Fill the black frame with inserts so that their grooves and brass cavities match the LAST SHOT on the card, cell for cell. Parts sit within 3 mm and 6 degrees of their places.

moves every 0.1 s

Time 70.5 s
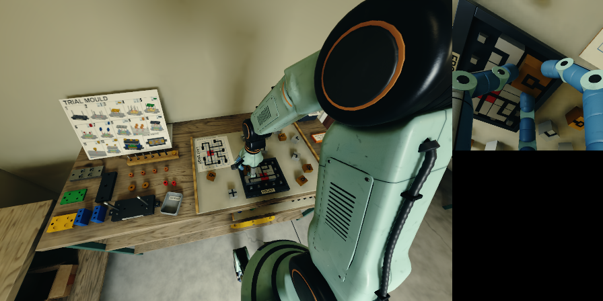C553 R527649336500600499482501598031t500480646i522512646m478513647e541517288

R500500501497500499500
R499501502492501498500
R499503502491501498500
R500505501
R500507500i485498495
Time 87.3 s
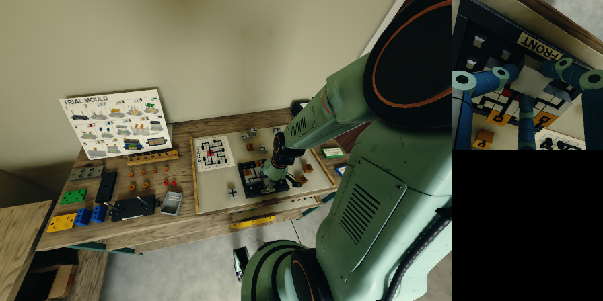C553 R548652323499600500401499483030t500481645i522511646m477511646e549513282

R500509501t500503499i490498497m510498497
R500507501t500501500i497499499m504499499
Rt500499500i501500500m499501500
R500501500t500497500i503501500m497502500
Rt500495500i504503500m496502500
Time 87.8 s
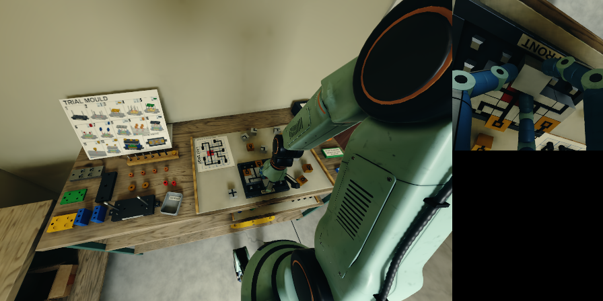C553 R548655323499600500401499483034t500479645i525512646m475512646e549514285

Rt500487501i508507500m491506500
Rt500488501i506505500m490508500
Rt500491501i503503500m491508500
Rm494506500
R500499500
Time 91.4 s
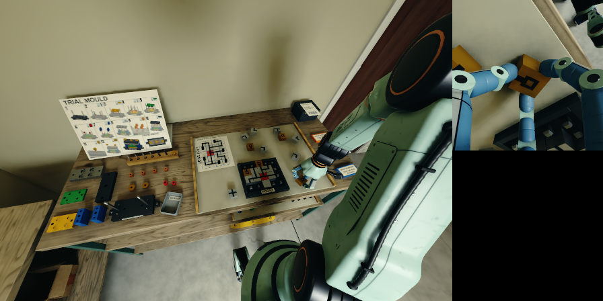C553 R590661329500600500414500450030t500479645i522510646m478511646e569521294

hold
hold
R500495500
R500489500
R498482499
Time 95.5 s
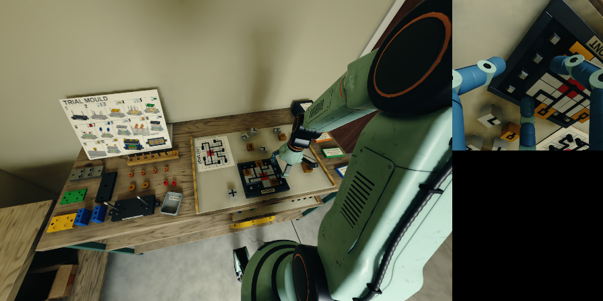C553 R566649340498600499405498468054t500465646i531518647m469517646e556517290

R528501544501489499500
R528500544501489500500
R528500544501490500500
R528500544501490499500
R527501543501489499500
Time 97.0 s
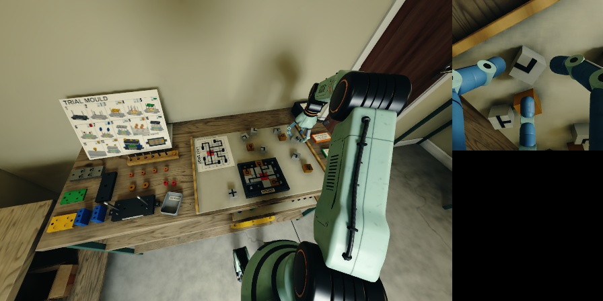C553 R600655391500600500428500430054t500465646i531518647m469517646e574549321

R500500500
hold
R499504500
R500508499t500504500i495497499m504498500
R500511499t500511500i489494499m510495500
R500511500t500511500i489494500m510495500
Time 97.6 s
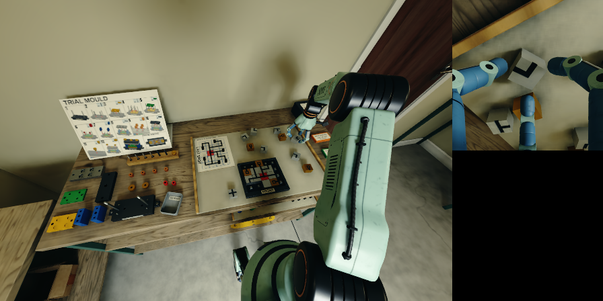C553 R600657391500600500428500430046t500469646i527515646m473516646e574550321

R500508500t500512500i490494500m510494500
R500505500t500512500i499499500m504497500
Rt500501499i496499498m503499498
Rt500501498i491496496m508497496
Rt500502497i485493494m513495495
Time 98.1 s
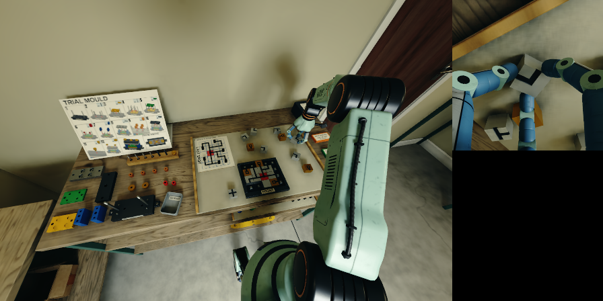C553 R600660391500600500428500430033t500479646i523512647m477512646e574552322

Rt500506497i487494495m512494495
hold
Rm512496496
Rt500505498
hold
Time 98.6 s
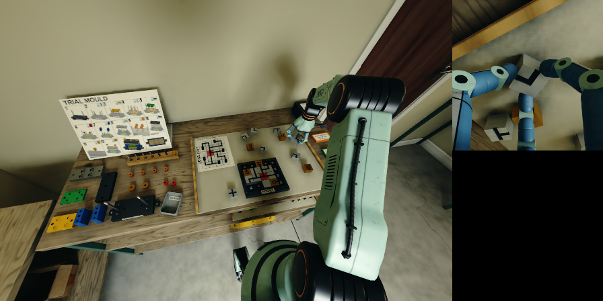C553 R600660391500600500428500430031t500479645i522510646m477511646e574552322

hold
R500495500
R500489500
R499482499
R497477497500502500500
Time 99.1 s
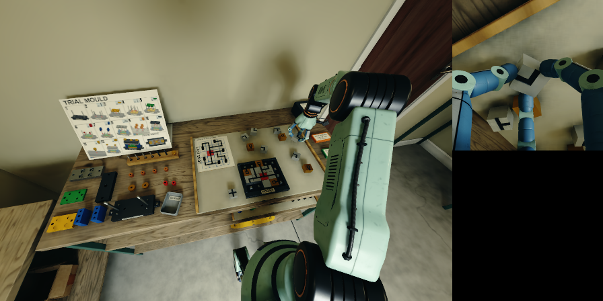C553 R600654391500600500428500430031t500479645i522510646m477511646e574549321

R489476491500505500500
R481479484500507500500
R472486476499510500500
R465493471499512501500
R462498468499513501500
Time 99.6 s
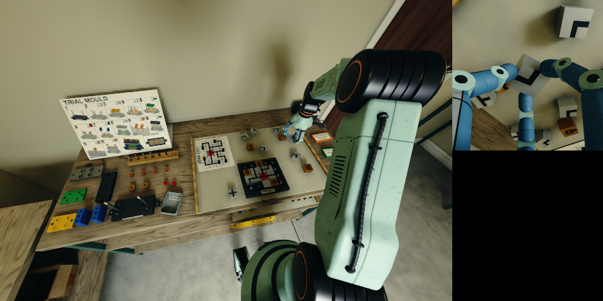C553 R586647379500600500417500444031t500479645i522510646m477511646e567536312

R462499467499513500500i487497495m513497495
R463499468499513500500
R462500468499513501500
R462501468499513501500i487496495
R463502468499513501500
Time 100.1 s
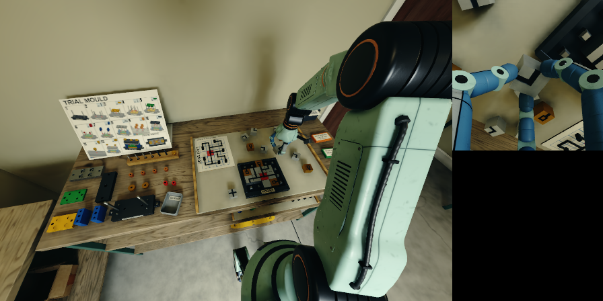C553 R565647362499600500406499466031t500480645i522511646m477511646e557525302

R465504470499513501500t500504498
R469506473499512501500
R477505480500509501500
R486503488500505501500t500504499
R494502495
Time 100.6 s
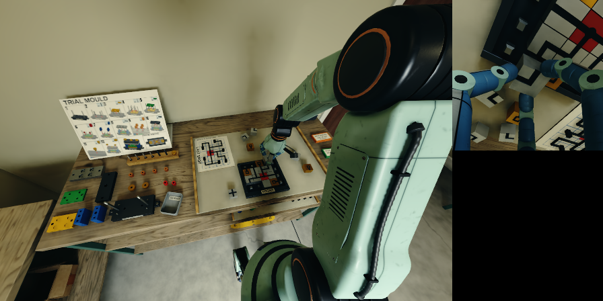C553 R552650351498600500402498482031t500480645i522511646m477511646e551520296

R498501499499501500500
hold
hold
R501504500
R501508500
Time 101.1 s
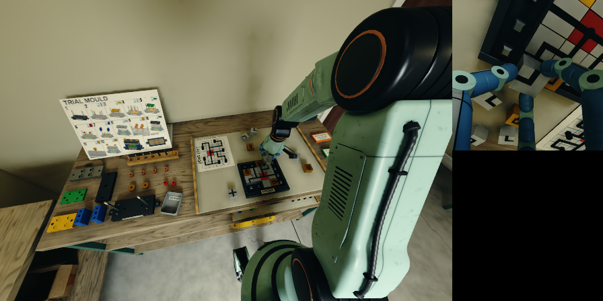C553 R552651351498600499402498483031t500480645i522511646m477511646e551521297

R500510499
R499510499t500503499i490497497m510497497
R499507499t500501500i496499499m503499499
R500503499t500499500i501501500m499501500
R500501500t500497500i503502500m497502500
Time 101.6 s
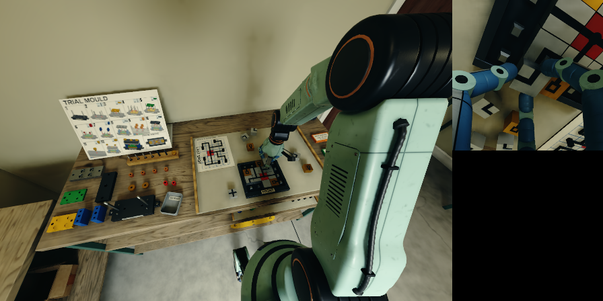C553 R552655351498600499402498483034t500479646i524512647m476512647e551523299

Rt500495500i504502500m496503500
R500500500t500488501i509506500m492506500
Rt500489501i506505500m495504500
Rm497503500
Rm500501500
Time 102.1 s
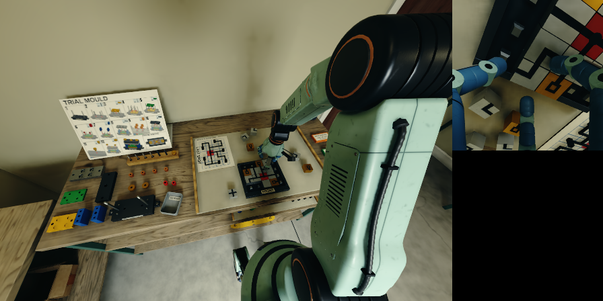C553 R552655351498600499402498483053t500466647i531517647m469517647e551523299

Rt500505500i495498500m505498500
R500496500
R500491500t500505500i495497500m505498500
R501487503t500502499i497498499m503499499
R503487508500501500500t500503499i495497498m505498498
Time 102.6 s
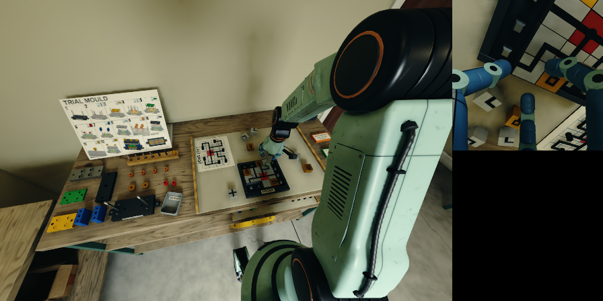C553 R552651351498600499402498483042t500471646i526515647m474515647e551521297

R508491518500502500500t500501499i498499499m502499499
R512495528500503500500t500496500i503502500m497501500
R516499537500504500500t500492501i507504501m493504501
R518500543500505499500
R519500545500505499500
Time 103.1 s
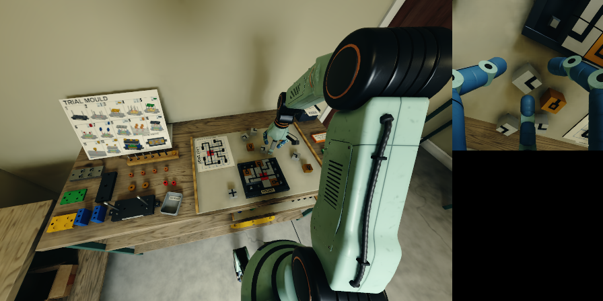C553 R560649369499600499401499490051t500466647i529517646m471517646e554527305

R519500545501505499500
R520501545501505500500i501501500
R519501545501505500500
R519503545501505499500
R518507544501505499500
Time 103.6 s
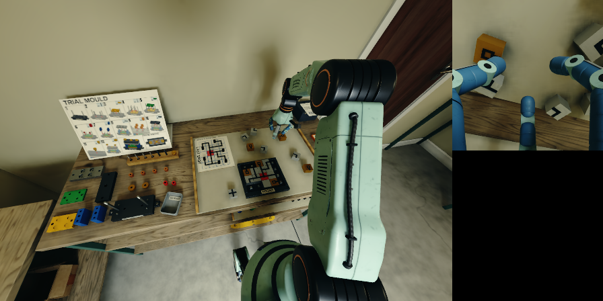C553 R571649394499600499400499499053t500465647i530518647m470518646e559542319

R517510542501505500500
R516512537501504500500
R512511528501503499500
R507508517
R503503508501501500500
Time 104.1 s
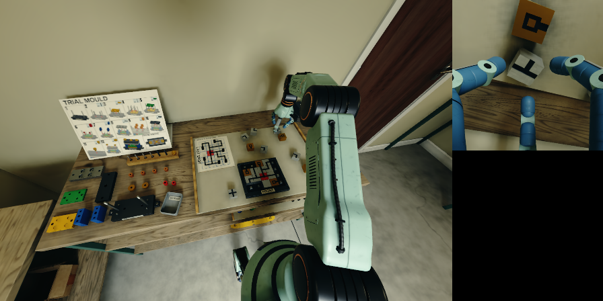C553 R578655409500600499400500505053t500465647i530518647m470518646e563561329

R501501502
hold
hold
R500504500
R500508500500501500500t500506500i495497500m504497500
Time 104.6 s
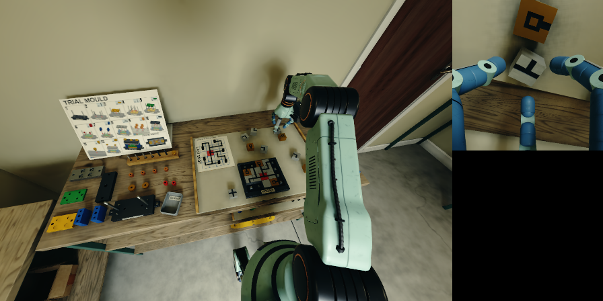C553 R578656409500600500400500506053t500465647i530518647m470518646e564562329

R500511500t500512500i490494500m510494500
R500511500t500512500i490494500
R500508500t500512500i490494500m510494500
R500504500t500510500i498499500m499501500
R500503500t500503498i494498497m505498498
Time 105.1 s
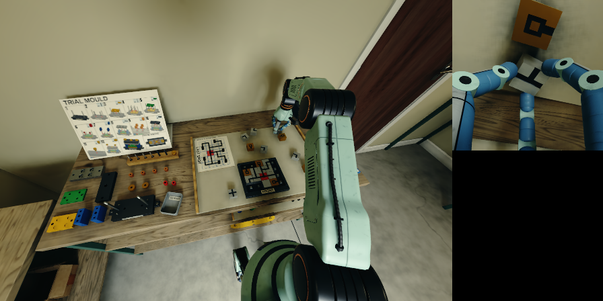C553 R578660409500600500400500507032t500480648i523512648m476513647e564564330

Rt500503497i489496495m511496495
Rt500503496i486494493m515493493
Ri487495494m514494494
Ri487496495m514496495
Ri487498496m513497496
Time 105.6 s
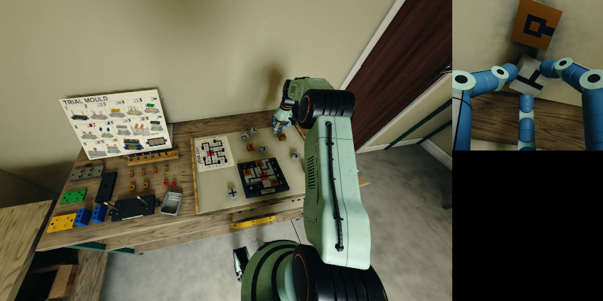C553 R578660409500600500400500507030t500480645i522511646m477511646e564564330

hold
Rt500504499
Ri486497495m514497495
hold
R500497500t500503499i486498495
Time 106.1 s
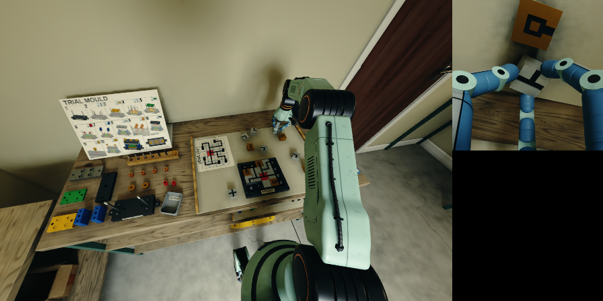C553 R578660409500600500400500507031t500480645i522512646m477512646e564564330

R500492500i487498495
R500485499m514497495
R499479498500501500500
R498477491500505500500t500502499i486498495
R497478480500511500500
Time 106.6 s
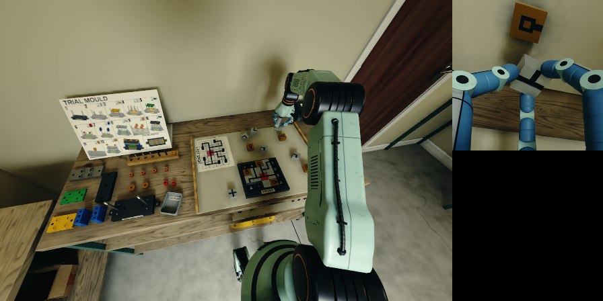C553 R577652407500600500400500510031t500480645i522512646m477512646e563558328

R495482468500517501500m514498495
R492489457500522501500
R491495450499525501500t500501500
R491498449499525501500
R491500449500525501500
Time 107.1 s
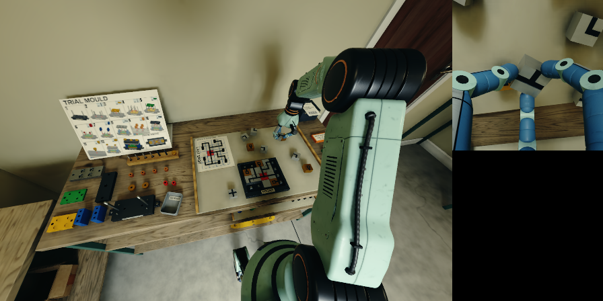C553 R572647382498600502415498552031t500480646i522512646m477513646e560536313

R491500449500524501500
R491499449499524501500m515498495
R491499448499525500500
R491501449499524500500
R491502449500524501500
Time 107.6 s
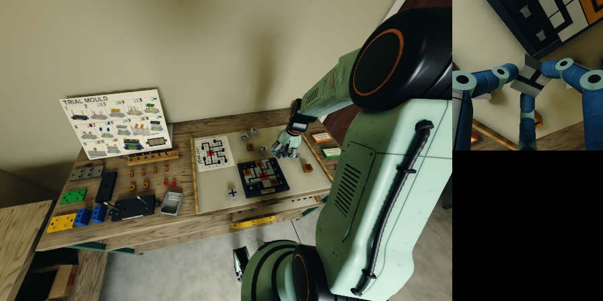C553 R567647354498600504447496585031t500480646i522512646m477513646e557521297

R491504451500524501500
R492505453500523500500
R493505462499520500500
R495504476499514501500
R498503487499507501500
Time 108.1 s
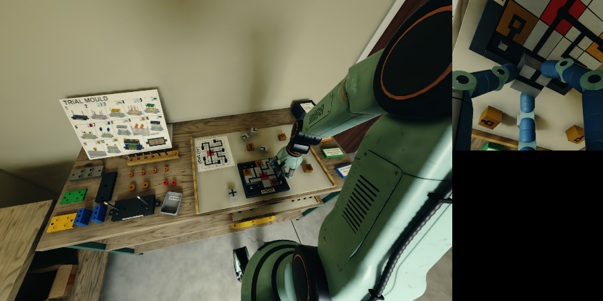C553 R563649335499600505478495597031t500480646i522512646m477513646e555514286

R500502495500503500500
hold
R500500500
hold
R500502500499500500500
R499506501497500499500
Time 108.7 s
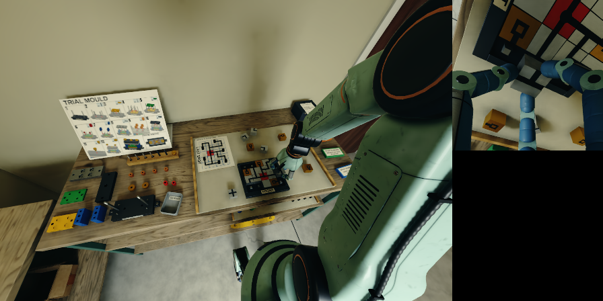C553 R563650334499600504481496598031t500480646i522512646m477513646e555514286

R499510501497500499500
R499511501t500501500
R499509500i493499498m508499498
R499505500t500500499i499500500m501500500
Rt500498500i502501500m498501500
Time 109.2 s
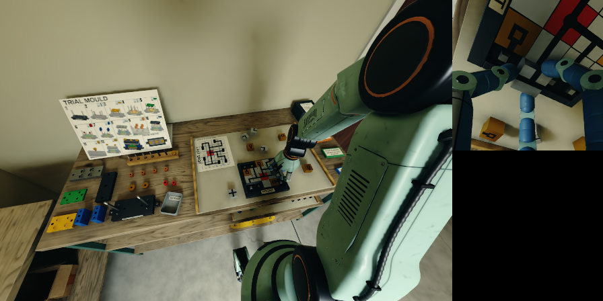C553 R563655334500600502481498598033t500480645i523512647m476513647e555517291

Rt500495500i503502500m497502500
Rt500487501i509506500m492505500
Rt500488501
Ri504503500m496503500
Rt500496500
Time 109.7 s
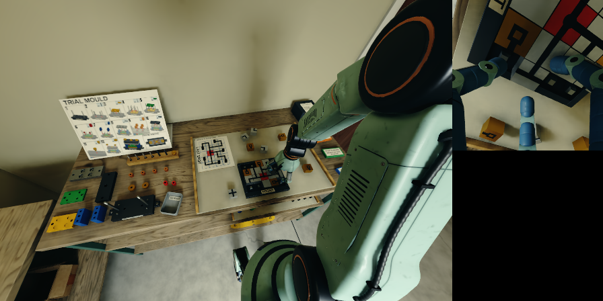C553 R563655334500600502481498598054t500466647i531517647m469518647e555517291

R500498500
R500494500
R501490501500501500500
R503487503500502500500
R509488509500506500500
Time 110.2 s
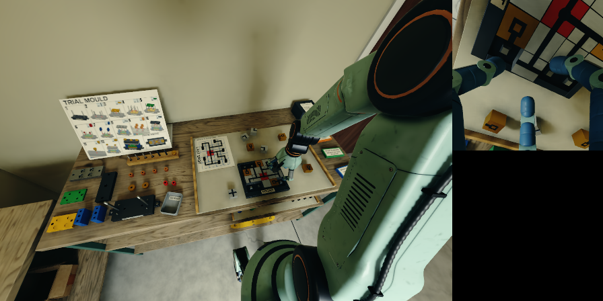C553 R564650335500600502483498599054t500465646i531517647m469518647e555515288

R518493517500512500500
R526497525499517500500
R531499531499520500500
R533502533500520500500
R534505533500520500500
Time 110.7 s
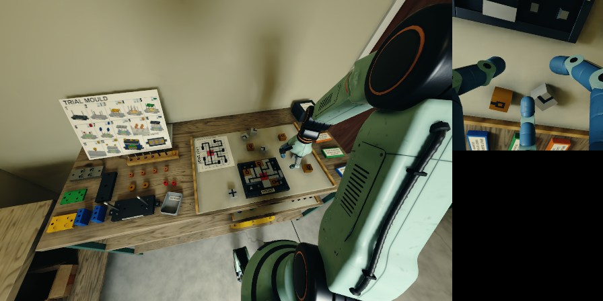C553 R579649350500600501517499599054t500465646i531517647m469518647e561520295

R533508531500520500500
R531511530500520500500
R525512524500516499500
R516510516500511499500
R509506508501506500500
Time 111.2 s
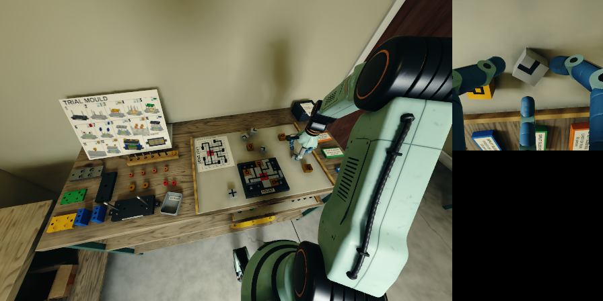C553 R592654362500600500545500590054t500465646i531517647m469518647e569530306

R503502503
hold
R499500500500500499500
R500500500
hold
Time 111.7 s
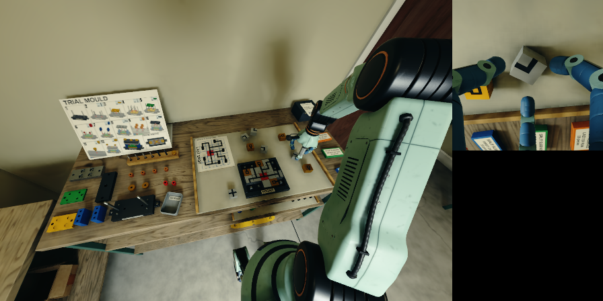C553 R593655362500600500545500589054t500465646i531517647m469518647e569530306

R500502500
R499506501
R499510501t500511500i489494500m511494500
R500511501500501500500
R500509500t500512500i489494500m511493500
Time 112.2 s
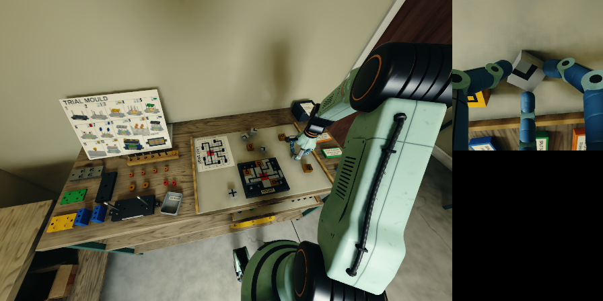C553 R593659363500600500546500589036t500474646i523513647m477513647e570532308

R500506500t500512500i489494500m508495500
R500504499t500502500i497499499m504499499
Rt500502498i492497496m509497496
Rt500504496i487495493m514495493
Rt500507496i485494493m515494493
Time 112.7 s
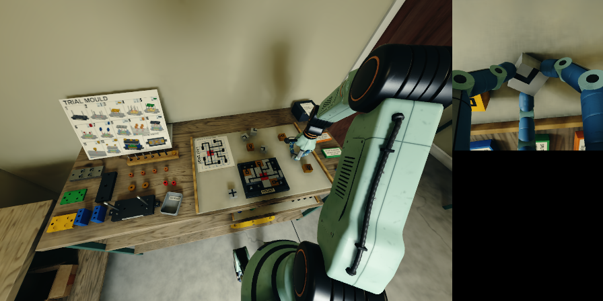C553 R593660363500600500546500589032t500478646i522511647m478511647e570533309

Ri485495494m514495494
Rt500506498i486496495
Ri486496494
hold
Ri485497494
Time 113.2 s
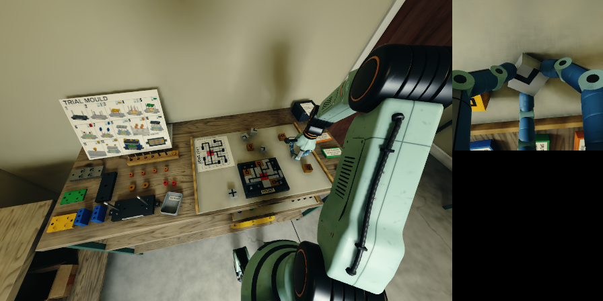C553 R593660363500600500546500589032t500478646i522511647m478512647e570533309

hold
hold
R500495500t500505498m515496494
R500489500
R499482499500501500500
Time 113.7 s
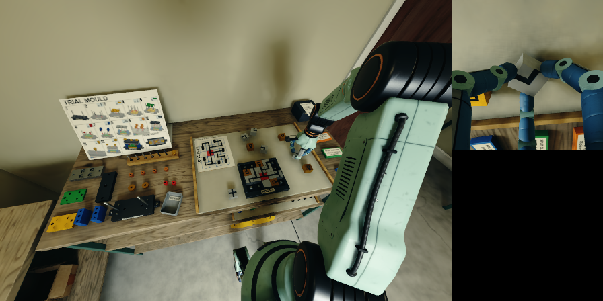C553 R593657363500600500546500589032t500478646i522512647m477512647e570532308

R497477497500503500500
R492476490500508500500
R486479482500513500500
R480486474500519500500
R476493468499523500500t500504498m515497494
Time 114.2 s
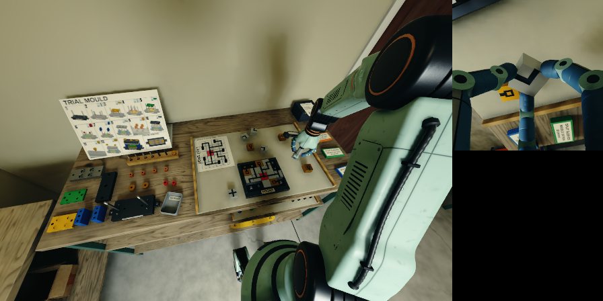C553 R586647354501600501566499575032t500478645i522512647m477512647e565523298

R474497465499524500500
R473499464500524500500
R472501464500524500500t500503499i485497494
R473503465499524500500
R475505467499523501500
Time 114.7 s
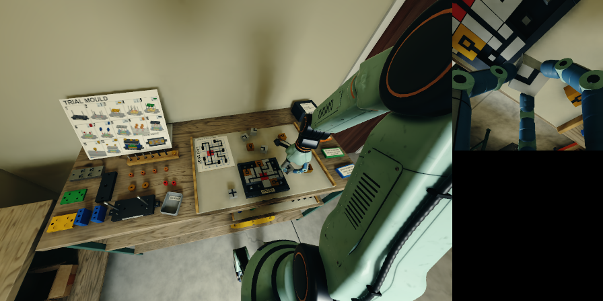C553 R571647335501600500592499539032t500478645i522512647m477512647e557515287

R478506470499522501500
R484505478499516500500
R490503487500510500500m516497494
R495502494500505500500
Rt500503499
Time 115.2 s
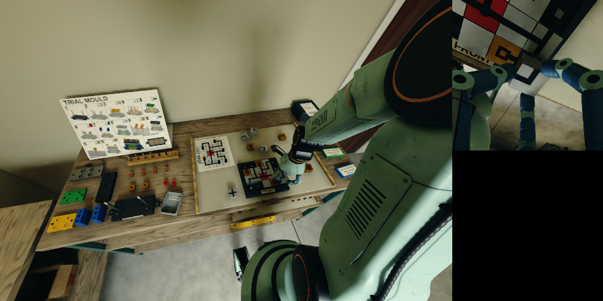C553 R564650326501600500598499518032t500478645i522512647m478513647e554513282

Ri484497494
hold
hold
R501504500500501500500t500502499
R501509499
R500511500
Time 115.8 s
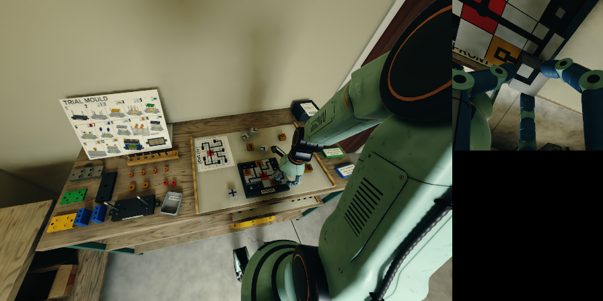C553 R564652326501600500599499517032t500478645i522512647m478513647e555514284

R499510501t500502500i488497496m511497496
R499507501t500501500i496499499m504499499
R499504500t500499500i501501500m499501500
Rt500497500i503502500m498502500
Rt500495500i504503500m496503500
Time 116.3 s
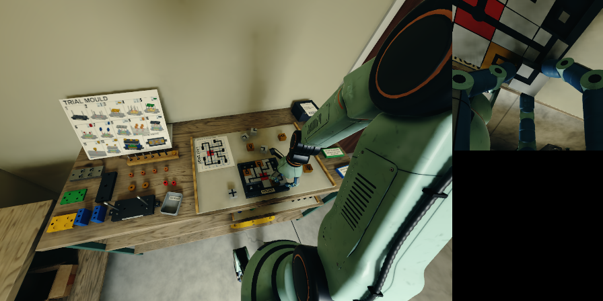C553 R564655326501600500599499517036t500477646i524512647m475513647e555515287

Rt500490501i509506500m492505500
Rt500491501i509506500m494504500
Ri508506500
Rt500497500i506504500m500500499
R500499500t500498500
